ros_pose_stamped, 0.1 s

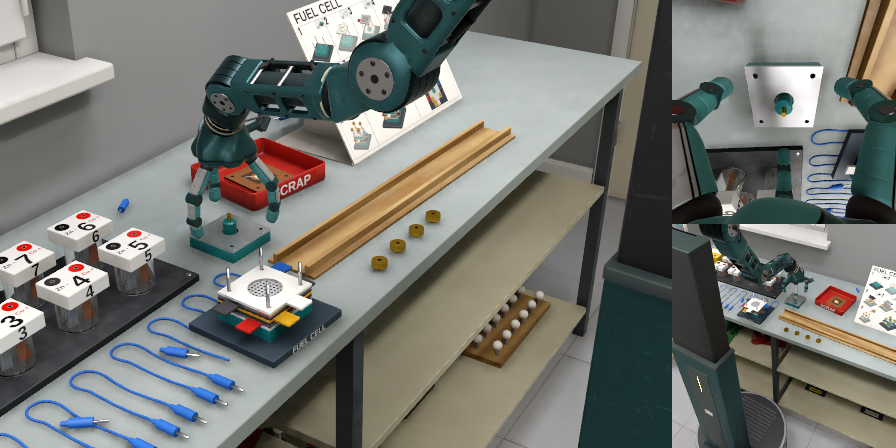R 578 -15 58, 0 0 -100, -87 49 0, 119, tips 0 -68 152, 58 34 153, -59 34 152. Base. Camera -341 933 744, 53 -70 -48, -80 -60 0
pose: {position: {x: 0.5775, y: -0.0151, z: 0.0581}, orientation: {x: 0.506, y: -0.862, z: 0.002, w: 0.000}}
gripper: {position: 0.1186}
thumb: {thumb_x: 0.0000, thumb_y: -0.0678, thumb_z: 0.1523}
index: {index_x: 0.0582, index_y: 0.0336, index_z: 0.1526}
middle: {middle_x: -0.0587, middle_y: 0.0339, middle_z: 0.1523}
base: {forward: 0.0000, left: 0.0000, turn_left: 0.000}

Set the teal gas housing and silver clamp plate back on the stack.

pose: {position: {x: 0.5764, y: -0.0156, z: 0.0337}, orientation: {x: 0.506, y: -0.862, z: 0.001, w: 0.001}}
thumb: {thumb_x: 0.0000, thumb_y: -0.0682, thumb_z: 0.1523}
index: {index_x: 0.0584, index_y: 0.0339, index_z: 0.1524}
middle: {middle_x: -0.0581, middle_y: 0.0341, middle_z: 0.1523}
base: {forward: -0.0001, left: 0.0000, turn_left: 0.000}
